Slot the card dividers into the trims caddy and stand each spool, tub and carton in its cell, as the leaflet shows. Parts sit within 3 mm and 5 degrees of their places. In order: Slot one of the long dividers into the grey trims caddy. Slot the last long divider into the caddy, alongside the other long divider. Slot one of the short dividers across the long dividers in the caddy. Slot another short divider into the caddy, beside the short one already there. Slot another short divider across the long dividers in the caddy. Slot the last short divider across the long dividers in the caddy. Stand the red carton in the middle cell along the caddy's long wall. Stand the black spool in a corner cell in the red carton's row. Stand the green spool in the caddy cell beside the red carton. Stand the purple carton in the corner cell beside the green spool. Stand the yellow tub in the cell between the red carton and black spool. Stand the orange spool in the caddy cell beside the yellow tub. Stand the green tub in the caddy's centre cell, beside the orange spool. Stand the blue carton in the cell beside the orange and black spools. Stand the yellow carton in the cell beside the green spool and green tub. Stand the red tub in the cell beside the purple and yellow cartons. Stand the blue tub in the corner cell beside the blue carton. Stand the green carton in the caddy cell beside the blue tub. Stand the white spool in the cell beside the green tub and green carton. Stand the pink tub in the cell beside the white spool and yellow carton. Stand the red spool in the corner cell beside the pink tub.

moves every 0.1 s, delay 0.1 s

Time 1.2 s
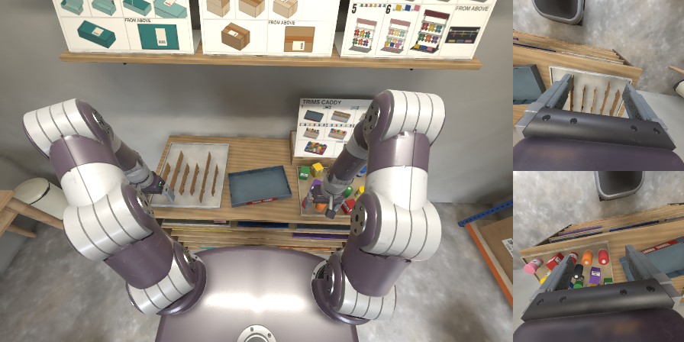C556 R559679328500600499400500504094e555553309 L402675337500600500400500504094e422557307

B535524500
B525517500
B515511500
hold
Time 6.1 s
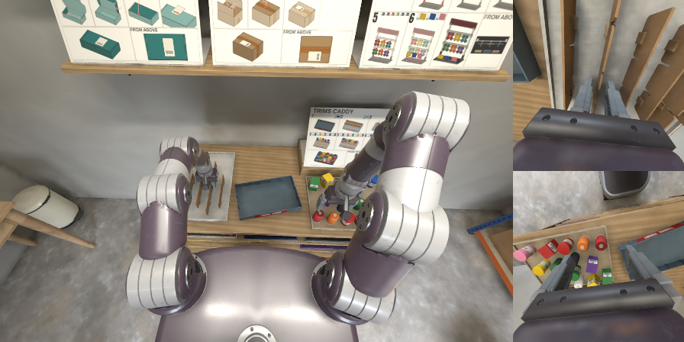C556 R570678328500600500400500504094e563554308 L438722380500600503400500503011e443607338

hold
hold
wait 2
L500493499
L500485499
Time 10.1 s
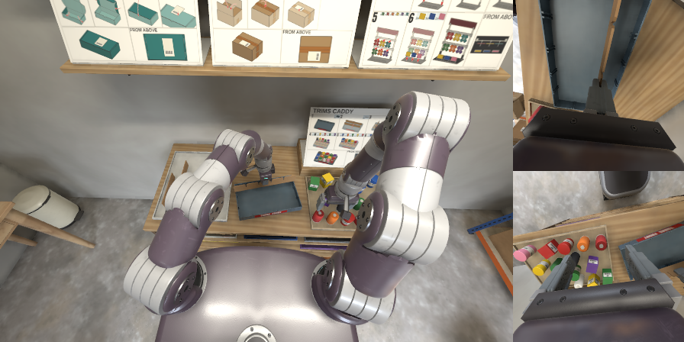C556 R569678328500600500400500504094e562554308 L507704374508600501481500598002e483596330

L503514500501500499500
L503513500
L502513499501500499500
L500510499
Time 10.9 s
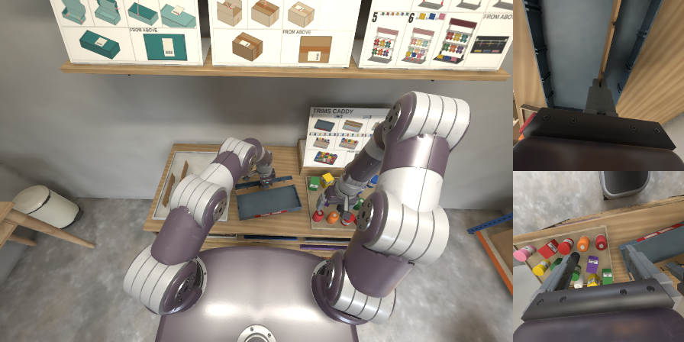C556 R569678328500600500400500504094e562554308 L508714374509600502481499598002e484604331

L499505498499500503500
L499506499499500503500
L499504499500500502500
L498501499
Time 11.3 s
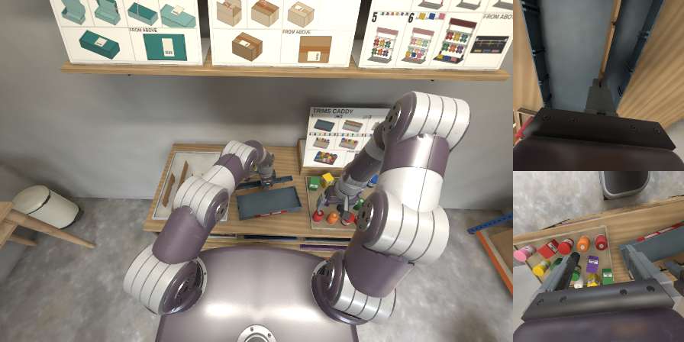C556 R569678328500600500400500504094e562554308 L508716374505600501481500598002e485607331

hold
hold
L499504499
L500508499
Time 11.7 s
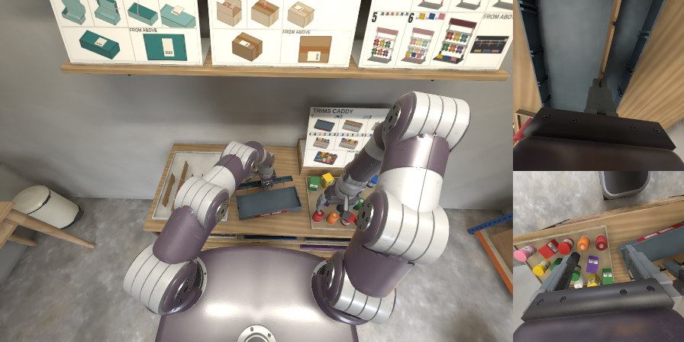C556 R569678328500600500400500504094e562554308 L508716374505600501481500598002e485608331

L500511499500500501500
L500511499
L500508499
L499504499
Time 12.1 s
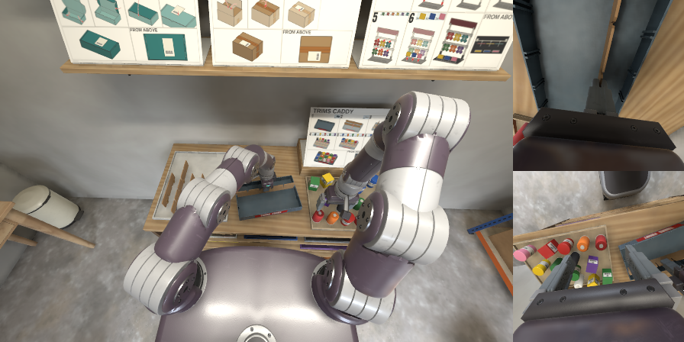C556 R569678328500600500400500504094e562554308 L509721374504600501481500598002e486613331

L499501499
hold
L499500499500500499500
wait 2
L500500499500500499524
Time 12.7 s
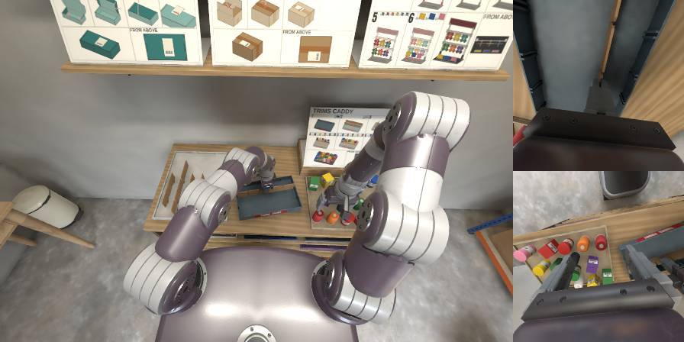C556 R569678328500600500400500504094e562554308 L509722374503600501482500598002e486613331

hold
L499499500
hold
hold
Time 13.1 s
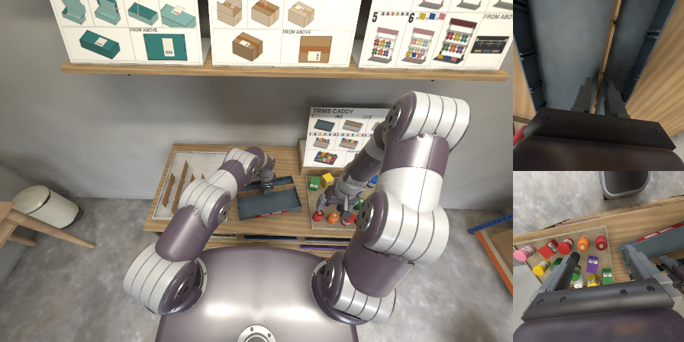C556 R569678328500600500400500504094e562554308 L509722374504600501481500598026e485613331

hold
L499493499
L499487499
L498479499
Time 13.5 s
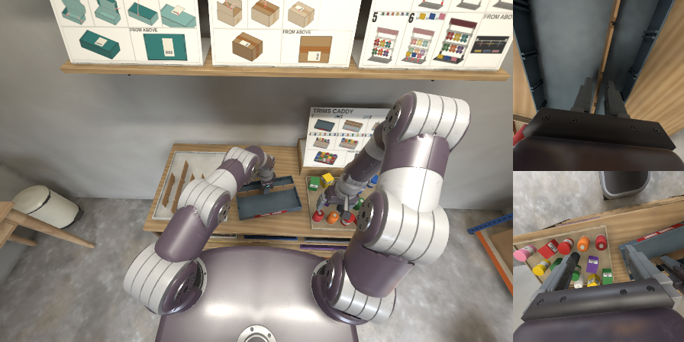C556 R569678328500600500400500504094e562554308 L509720374504600501482500598026e485611331

L495474499500499500500
L485478500500495500500
L473487500500490500500
L460495501499486500500
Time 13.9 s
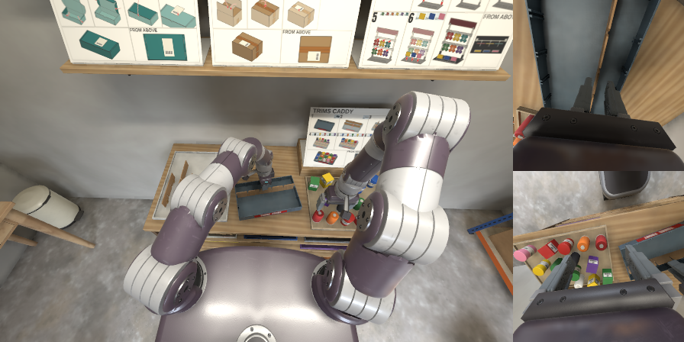C556 R569678328500600500400500504094e562554308 L505712374504600502477499597026e484603331

L450498502499483500500
L446499502500481500500
L446499503500481501500
L446499503500481501500
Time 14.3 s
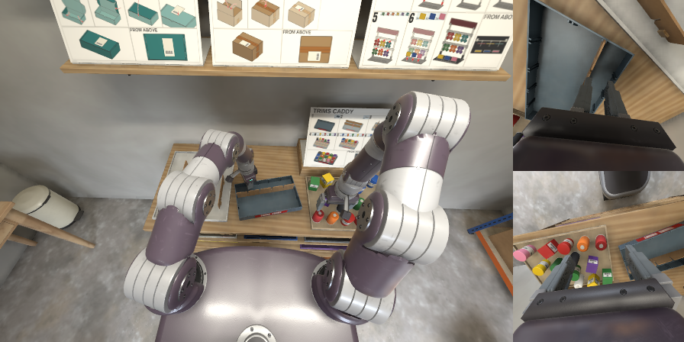C556 R569678328500600500400500504094e562554308 L482712375504600502450500587026e470597335

L446499503500481501500
L446499502500481501500
L446500502500481501500
L446500503500481500500
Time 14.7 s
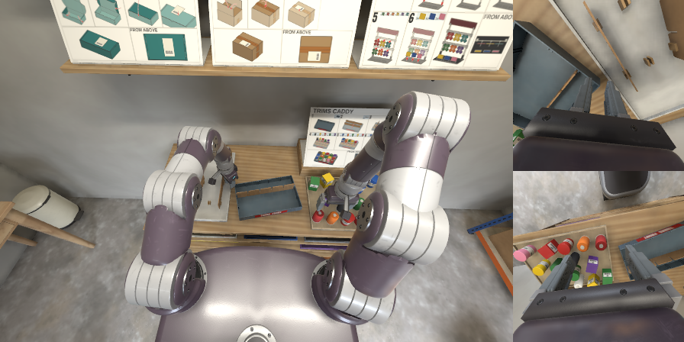C556 R569678328500600500400500504094e562554308 L459712377503600503429500570026e455596336

L446499503500481500500
L446499503500481501500
L446499503500482501500
L446499503500481501500
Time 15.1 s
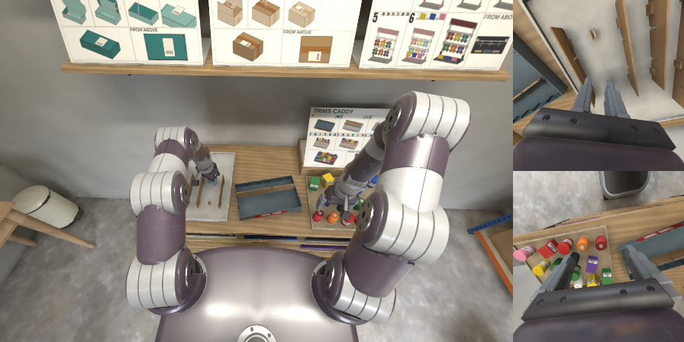C556 R569678328500600500400500504094e563554308 L437712378503600504412501548026e441597336

L446499503500481501500
L446500504500481501500
L447500503500481501500
L448499503500482501500
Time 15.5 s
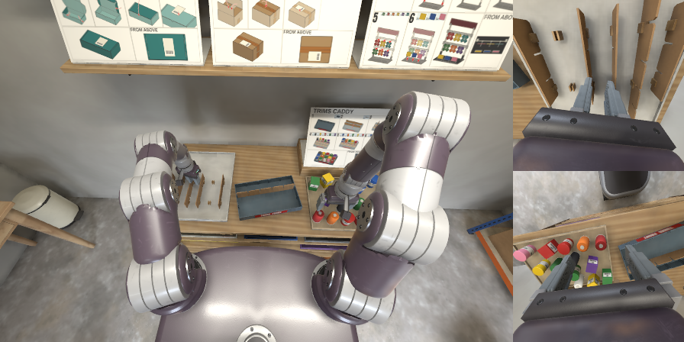C556 R570678328500600500400500504094e563554308 L414712380502600504402501522026e428601334

L453499503500484501500
L464499502500487501500
L477499501500491501500
L490499500
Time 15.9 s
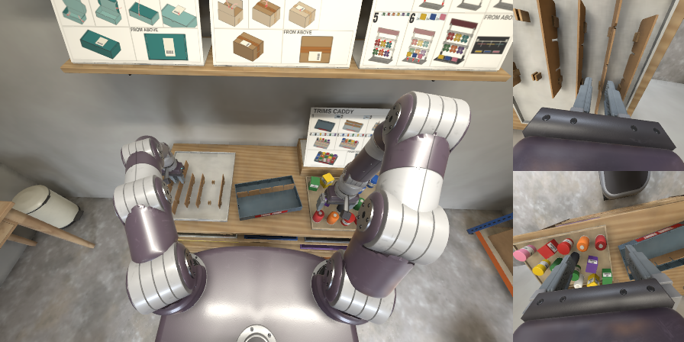C556 R570678328500600500400500504094e563554308 L399712381501600503400501503026e420606333

L497499500
hold
hold
hold
hold
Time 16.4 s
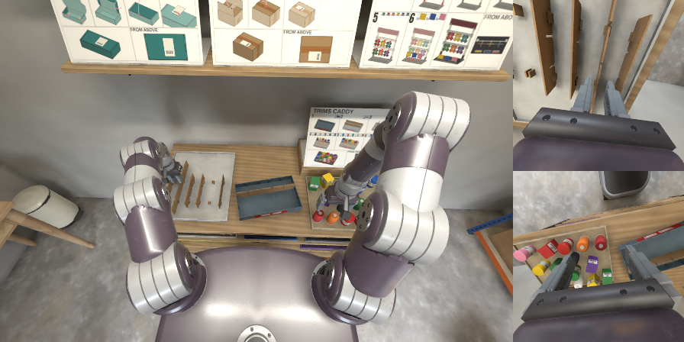C556 R570678328500600500400500504094e563554308 L398712381500600503400500502026e419607333

L501499499
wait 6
L501504499
L501510498
L501517498
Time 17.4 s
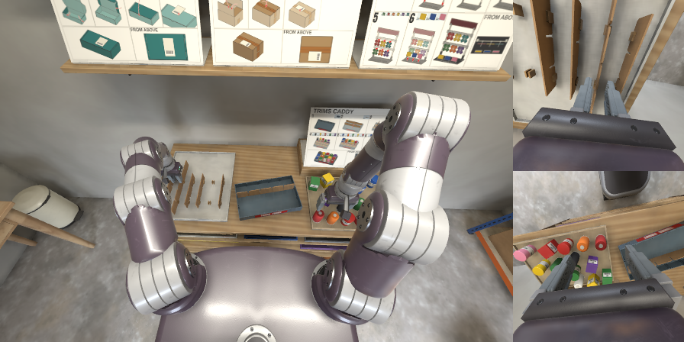C556 R570678328500600500400500504094e563554308 L398713381500600503400500502026e419609333

L500521499
L500519499
L500513499
L500506499
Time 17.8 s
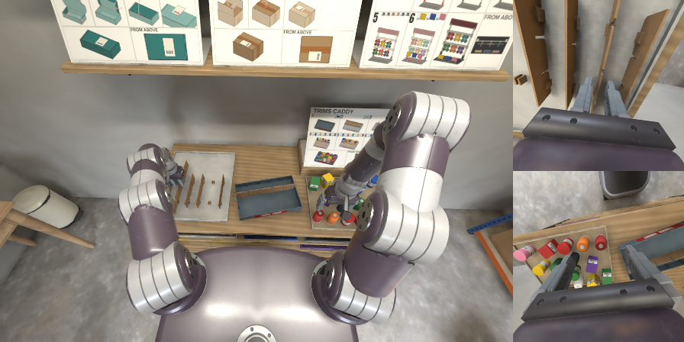C556 R570678328500600500400500504094e563554308 L398721381500600503400500502026e419617332

hold
L501499499
L501499499500501500474
hold
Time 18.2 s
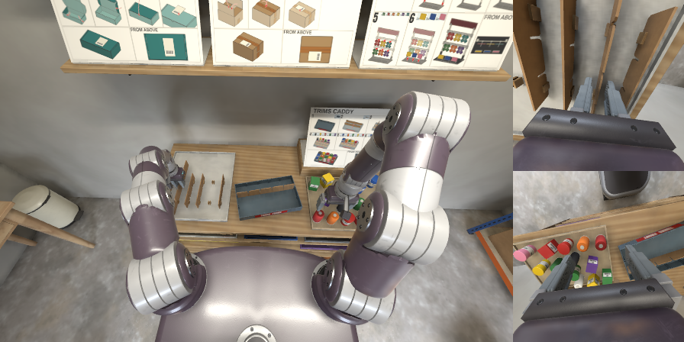C556 R570678328500600500400500504094e563554308 L398723381500600503400500503021e419618332

hold
hold
hold
hold
L500493499
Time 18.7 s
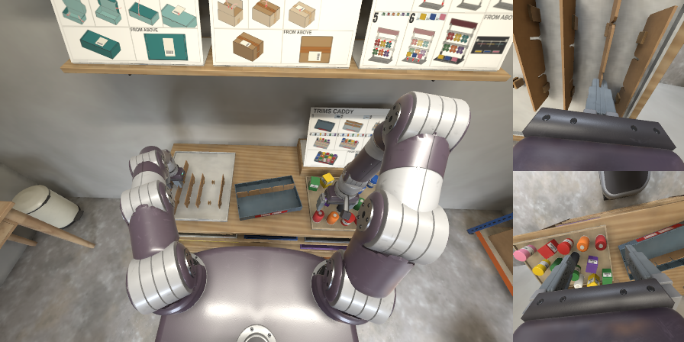C556 R570678328500600500400500504094e563554308 L398723381500600503400500503002e419618332

L500486499
L501474499
L501466498
L503466498
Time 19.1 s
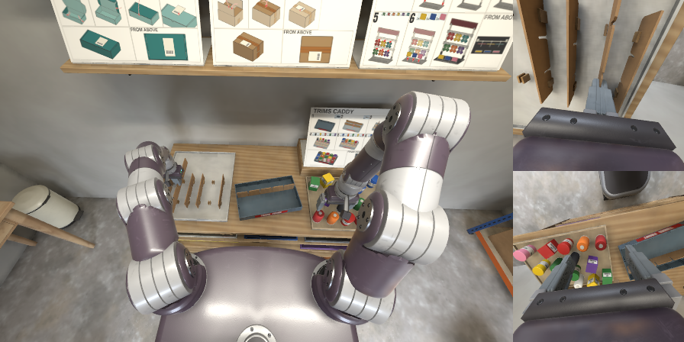C556 R570678327500600500400500504094e563554308 L398715381500600504400500503002e419612332

L507473497500502499500
L517482496500506499500
L528491493500509500500
L541497491500513500500
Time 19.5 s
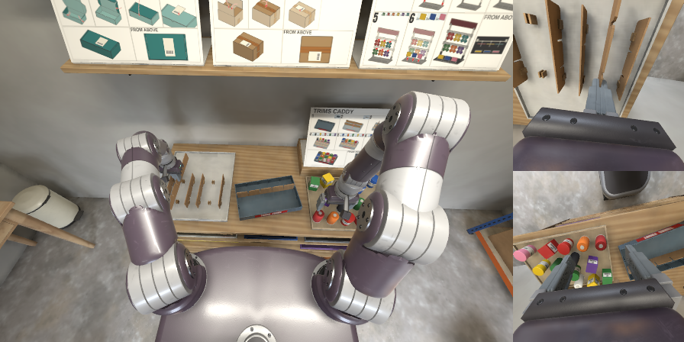C556 R570678328500600500400500504094e563554308 L405706380500600504401500511002e423598332

L550498489500517499500
L556499488500519499500
L557499488500519499500
L557499487500519499500
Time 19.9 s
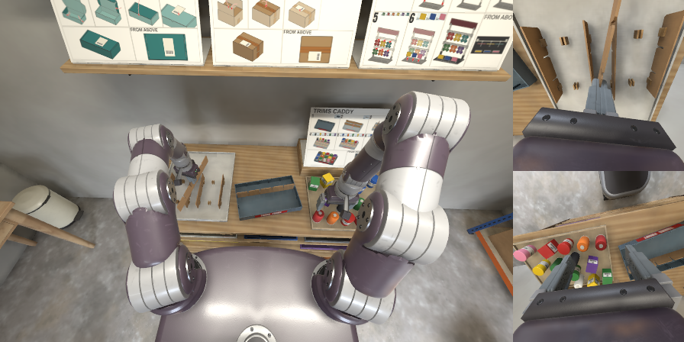C556 R569678328500600500400500504094e563554308 L426706376502600504407500536002e435591334

L557499488500520499500
L557499488500520499500
L557499488500519498500
L557499488501519498500
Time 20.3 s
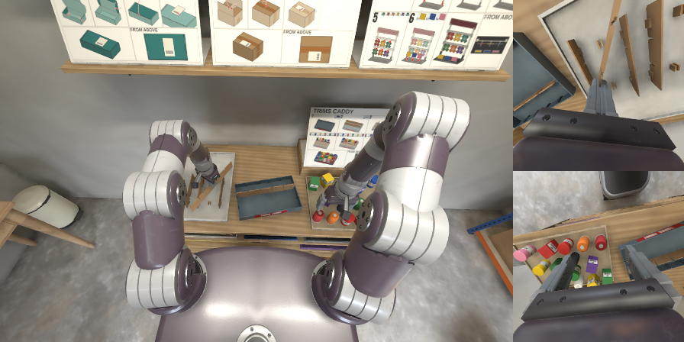C556 R569678328500600500400500504094e562554308 L450706371503600504420500560002e449588333

L556499488501520499500
L557499488500520499500
L557499488500519499500
L556499488500519499500
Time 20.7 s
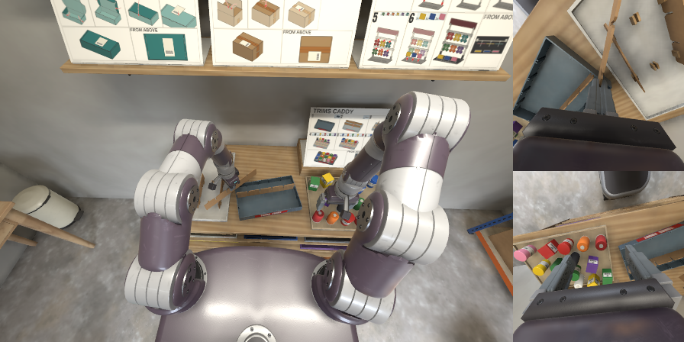C556 R569678328500600500400500504094e562554308 L474706366505600503440500580002e465587331

L556499488500520498500
L557499488500520498500
L556499489501519499500
L551500490501517499500
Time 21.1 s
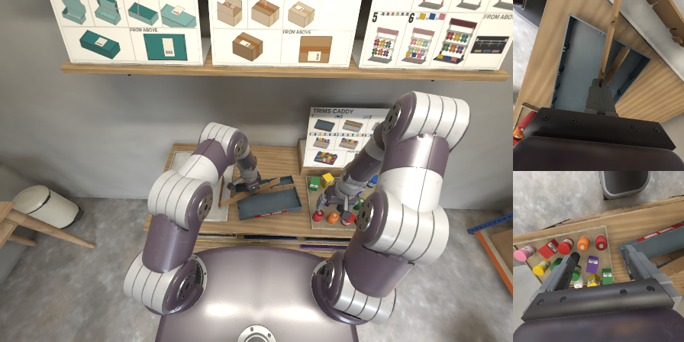C556 R569678328500600500400500504094e562554308 L497706362506600502465500593002e480588327

L544499491500515498500
L531499493500511498500
L519499496500507499500
L509499498
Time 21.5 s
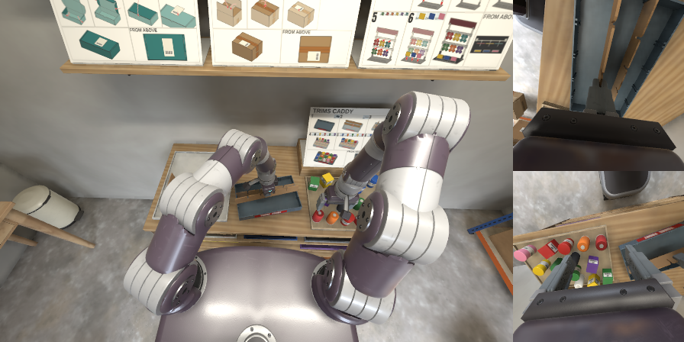C556 R569678328500600500400500504094e562554308 L511706359507600501480500598002e487590325

L503499499
hold
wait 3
L498499500
L497499500
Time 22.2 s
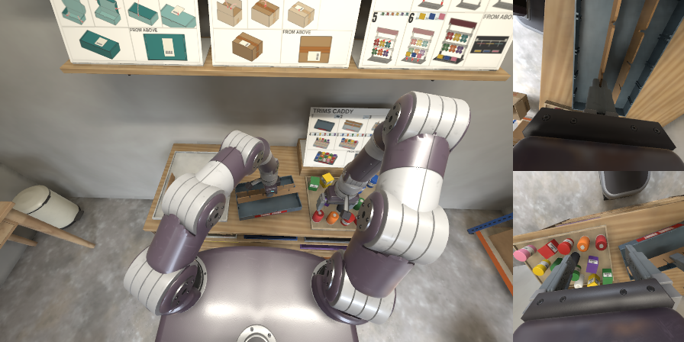C556 R569678328500600500400500504094e562554308 L512706359508600501481500598002e488591324

hold
hold
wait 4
L499504499
L499509499501501499500
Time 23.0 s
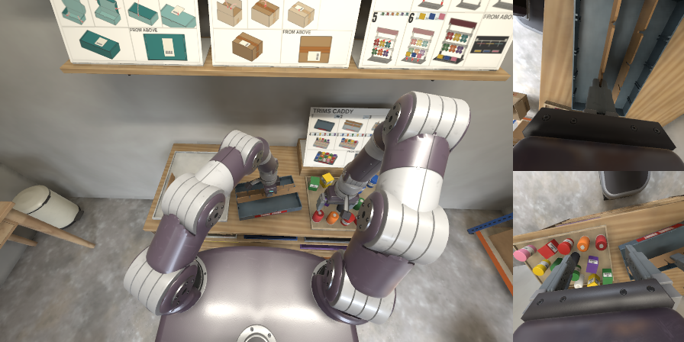C556 R569678328500600500400500504094e562554308 L512706359508600501481500598002e488591325

L499511499
L498511499
L498511498
L499510499
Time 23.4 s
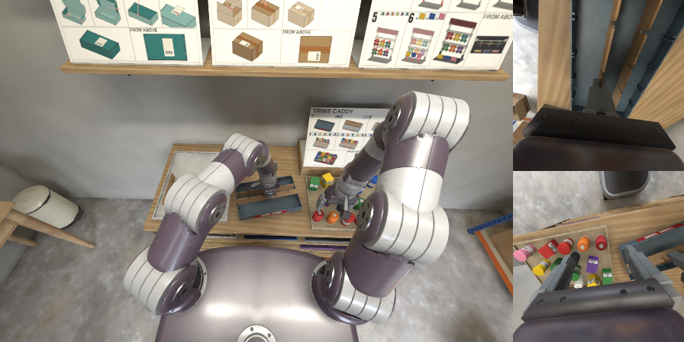C556 R569678328500600500400500504094e562554308 L512711359508600502482500598002e488595325

L498508499
L497505499
L497504499
L498504499500500501500
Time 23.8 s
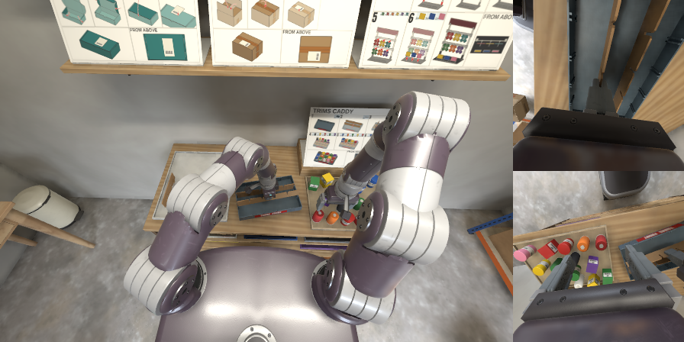C556 R569678328500600500400500504094e562554308 L511714359508600502482500598002e488598326

L499505499500500503500
L499506499500500504500
L499504499
L498501499
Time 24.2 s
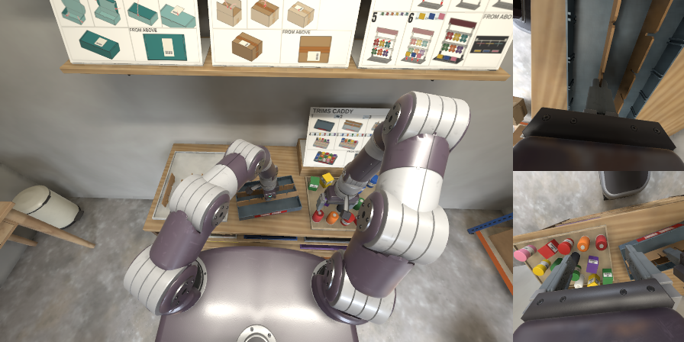C556 R569678328500600500400500504094e562554308 L511717359504600502481499598002e489600326

hold
hold
L499504499
L499508499
L500511499
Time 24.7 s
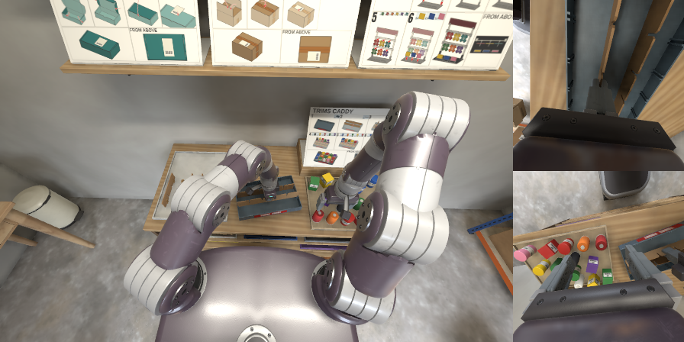C556 R569678328500600500400500504094e562554308 L511718359504600502481499598002e490602326

L500510500
L499508500500500500500
L499505500
hold
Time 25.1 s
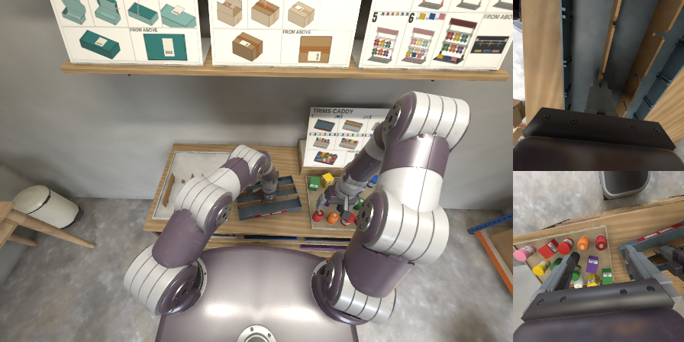C556 R569678328500600500400500504094e562554308 L512722359504600501481500598002e490606326

hold
hold
L499500499500500499524
hold
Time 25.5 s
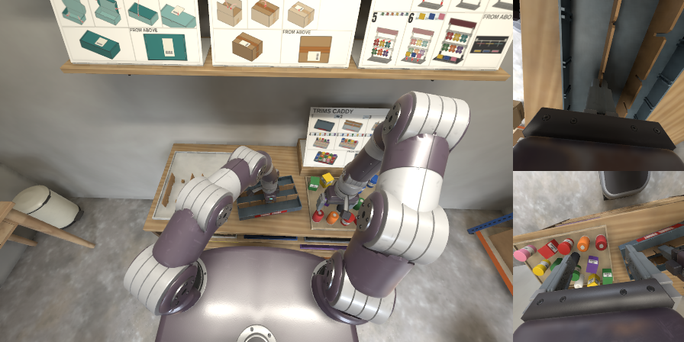C556 R569678328500600500400500504094e562554308 L512723359503600501481500598014e490606326

hold
hold
hold
hold
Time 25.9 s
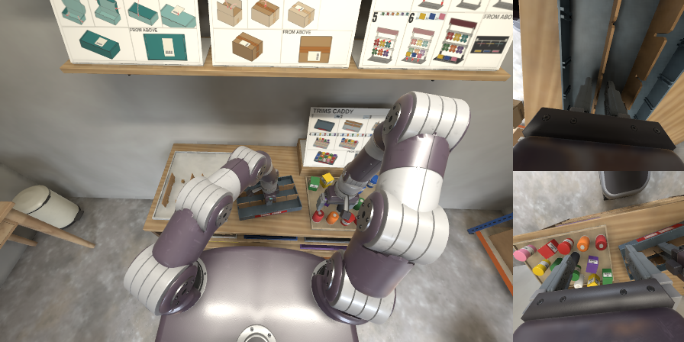C556 R569678328500600500400500504094e562554308 L512723359504600501481500598026e490606326

L500492499
L499485499
L498477500
L496474500500498500500
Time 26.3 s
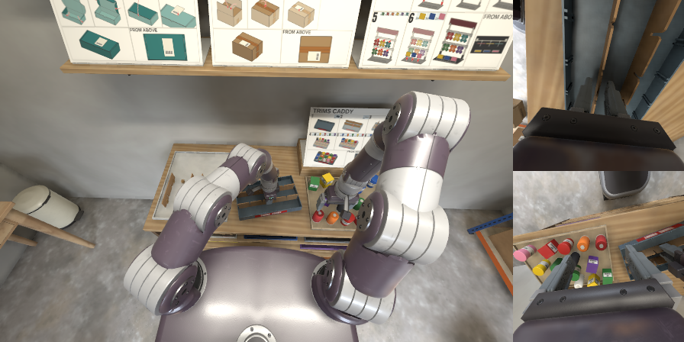C556 R569678328500600500400500504094e562554308 L511718359504600501481500598026e490601326

L489480501500493500500
L481489503500488500500
L474496504500484500500
L469498506501481500500
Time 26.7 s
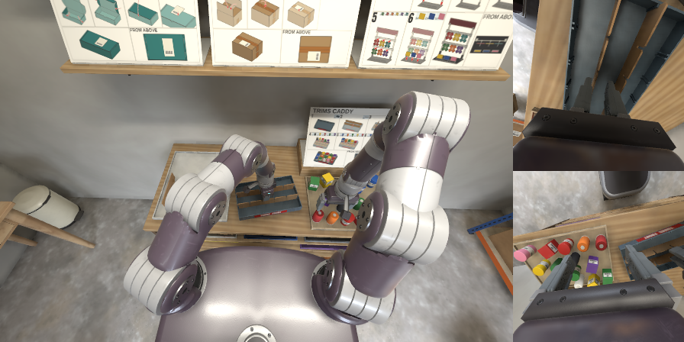C556 R569678328500600500400500504094e562554308 L505712360504600502466499594026e485595327

L468499506501480499500
L467499506500479499500
L468499506500480500500
L468499506501480500500
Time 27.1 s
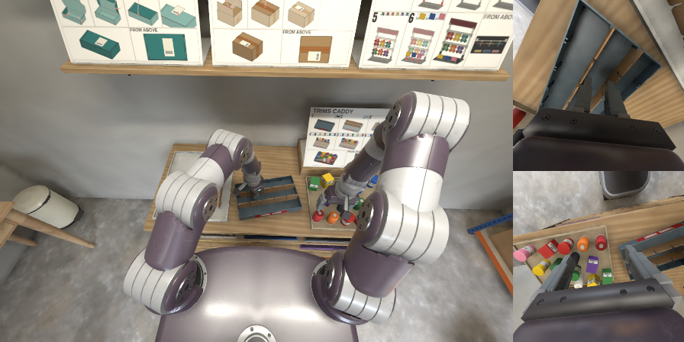C556 R569678328500600500400500504094e562554308 L491712363504600504440500580026e477593330

L468499506501480500500
L468499506501480500500
L468499506501480500500
Re500500500 L468499506501480500500e480498508
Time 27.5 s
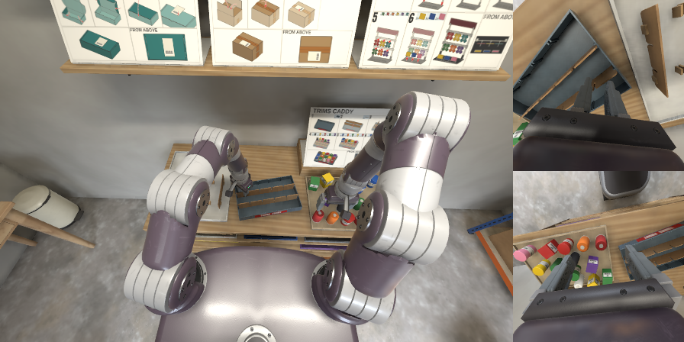C556 R569678328500600500400500504094e562554308 L478712366504600506419499559026e468592332

L468499506500480500500
L468500505500480500500
L468499506501480500500
L468499506501480500500
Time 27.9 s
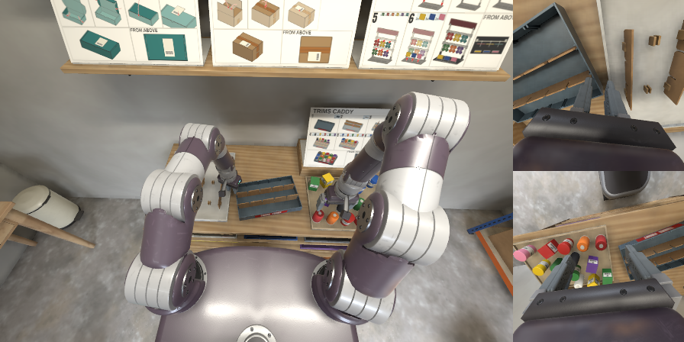C556 R569679328500600500400500504094e562554308 L466712369502600507407500537026e462592334

L469499506501480500500
L471499505501481500500
L477499504501486500500
L485499502500491500500
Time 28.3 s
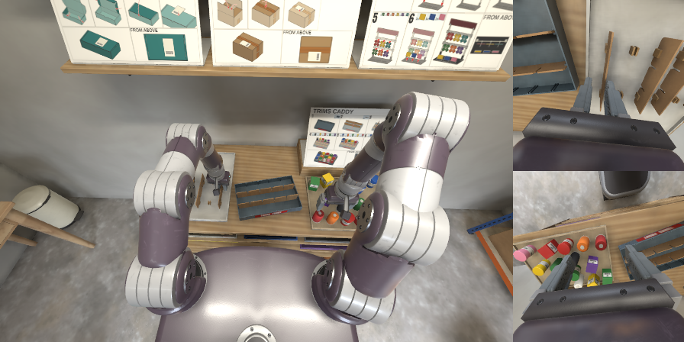C556 R569678328500600500400500504094e563554308 L453712372501600509400500508026e452592335

L493499501500496500500
L498499500
hold
hold
hold
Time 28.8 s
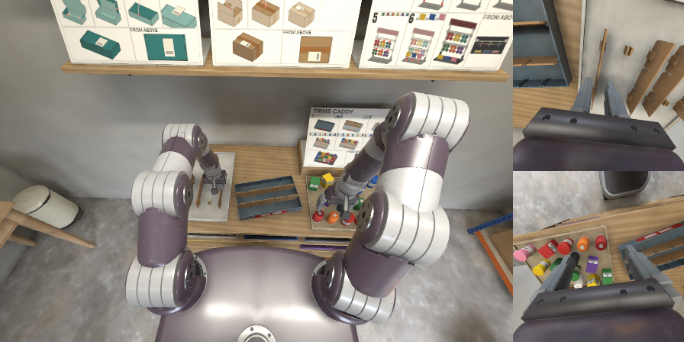C556 R569678328500600500400500504094e562554308 L451712372501600509400500504026e451593335

hold
hold
L501499499
hold
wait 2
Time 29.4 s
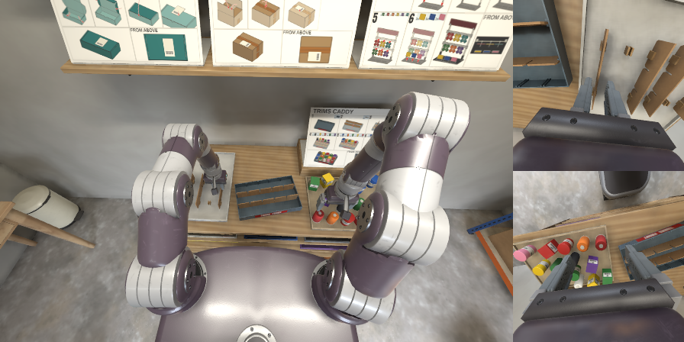C556 R569678328500600500400500504094e562554308 L452712372501600509400500504026e451593335

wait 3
L500504499
L500510499500499500500
L500518499
L500522499
L501519499
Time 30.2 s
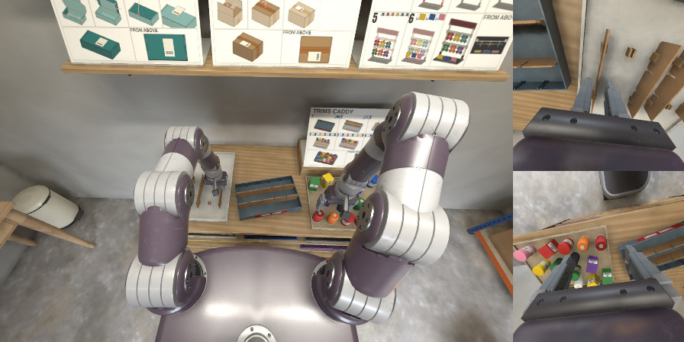C556 R569678328500600500400500504094e562554308 L452718372501600508400500503026e451599336

L501512499
L500505499
hold
hold
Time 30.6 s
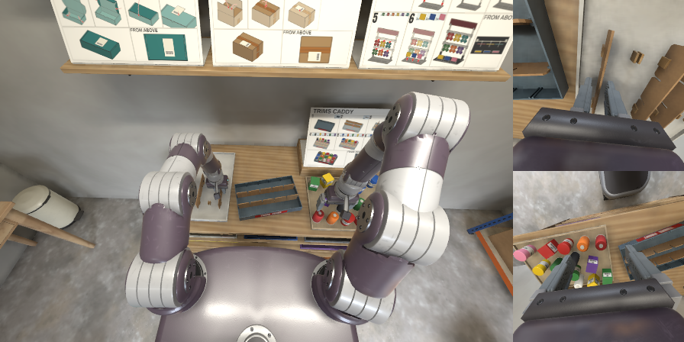C556 R569678327500600500400500504094e562554308 L452723372501600508400500503026e452602337

L500500499500499500474
hold
hold
hold
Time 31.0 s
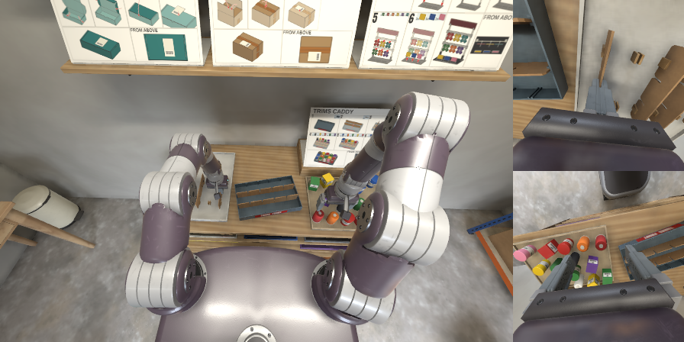C556 R569678328500600500400500504094e562554308 L452723372500600508400500503002e452603337

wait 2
L500493499
L500485499
L500474500
L500467499500500500500
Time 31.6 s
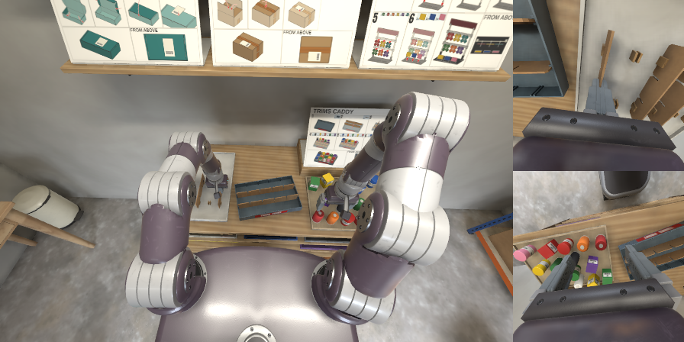C556 R569679327500600500400500504094e562554308 L452719372500600509400500503002e452597336

L502467499
L507473499
L518484499500499500500
L529493499501498500500
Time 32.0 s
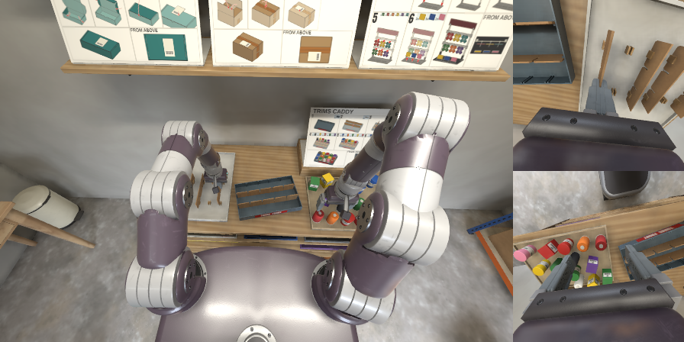C556 R569678328500600500400500504094e562554308 L454707372500600509400500502002e454588334

L542498497501497500500
L551499497501496500500
L556499497501496500500
L558500497501495499500
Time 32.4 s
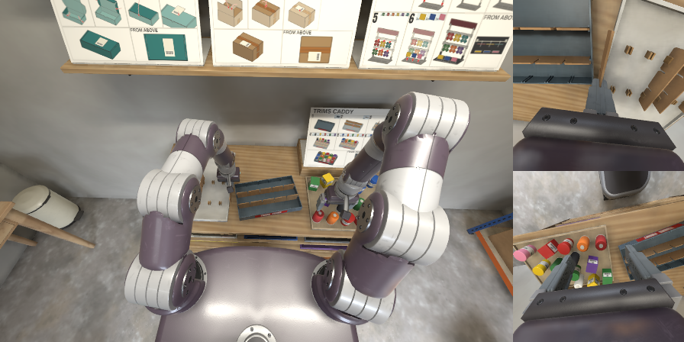C556 R569679328500600500400500504094e562554308 L473706372499599510400499497002e468588332

L558500497502495499500
L557500497502496499500
L557500497502496499500
L557500497501496499500
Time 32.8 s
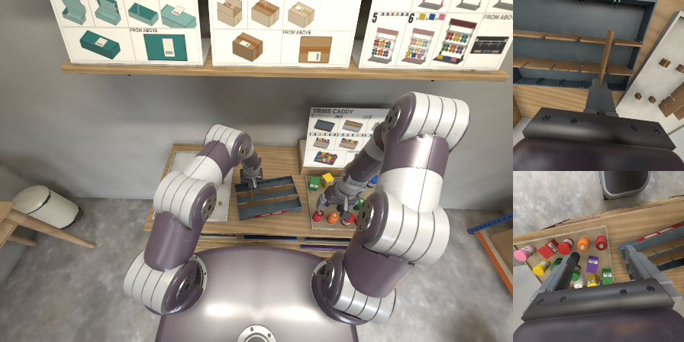C556 R569679328500600500400500504094e562554308 L494706371498599512400499491002e480591329

L558499498501496499500
L556500497501496499500
L551500497502496499500
L544499498502497499500
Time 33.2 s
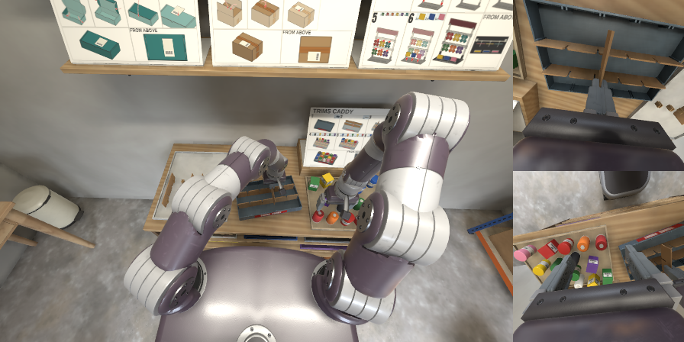C556 R569679328500600500400500504094e562554308 L521707370498599513401500484002e496599323

L532499499501498499500
L520499499
L508499499
hold
